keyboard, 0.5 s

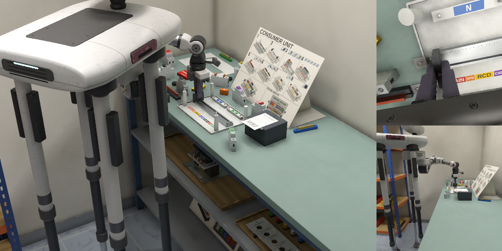R 16 1032 2060, 0 100 0, 50 0 -87, 10. Base. Camera 1077, -1 50 87, 100 3 0

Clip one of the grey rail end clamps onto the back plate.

> f19 x10
